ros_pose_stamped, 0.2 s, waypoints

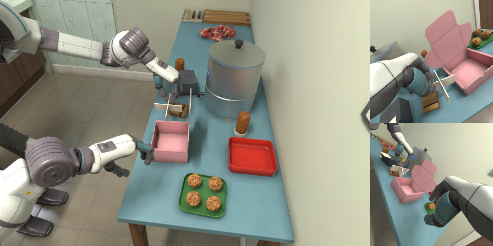R 739 -238 156, 29 24 -93, 71 59 37, 48, tips 21 24 153, 30 92 154, 6 93 154. L 786 132 131, 10 -1 -99, -99 13 -11, 0, tips 22 -48 153, 30 -68 154, 6 -66 155. Base. Camera 915 -685 759, -6 73 -68, 99 11 4
right_pose: {position: {x: 0.7392, y: -0.2383, z: 0.1564}, orientation: {x: 0.418, y: 0.888, z: 0.171, w: 0.082}}
right_gripper: {position: 0.0481}
right_thumb: {thumb_x: 0.0214, thumb_y: 0.0240, thumb_z: 0.1532}
right_index: {index_x: 0.0297, index_y: 0.0924, index_z: 0.1543}
right_middle: {middle_x: 0.0059, middle_y: 0.0926, middle_z: 0.1542}
left_pose: {position: {x: 0.7857, y: 0.1316, z: 0.1308}, orientation: {x: -0.659, y: 0.751, z: -0.040, w: 0.035}}
left_gripper: {position: 0.0000}
left_thumb: {thumb_x: 0.0221, thumb_y: -0.0480, thumb_z: 0.1528}
left_index: {index_x: 0.0298, index_y: -0.0678, index_z: 0.1542}
left_middle: {middle_x: 0.0056, middle_y: -0.0658, middle_z: 0.1545}
base: {forward: 0.0000, left: 0.0000, turn_left: 0.000}

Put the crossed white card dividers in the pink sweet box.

right_pose: {position: {x: 0.7392, y: -0.2384, z: 0.1565}, orientation: {x: 0.418, y: 0.888, z: 0.172, w: 0.082}}
right_gripper: {position: 0.0479}
right_thumb: {thumb_x: 0.0216, thumb_y: 0.0241, thumb_z: 0.1530}
right_middle: {middle_x: 0.0060, middle_y: 0.0928, middle_z: 0.1540}
left_pose: {position: {x: 0.7874, y: 0.0809, z: 0.1311}, orientation: {x: -0.678, y: 0.733, z: -0.039, w: 0.036}}
left_gripper: {position: 0.0004}
left_thumb: {thumb_x: 0.0222, thumb_y: -0.0563, thumb_z: 0.1502}
left_index: {index_x: 0.0297, index_y: -0.0622, index_z: 0.1523}
left_middle: {middle_x: 0.0059, middle_y: -0.0629, middle_z: 0.1531}
base: {forward: -0.0001, left: 0.0000, turn_left: 0.000}
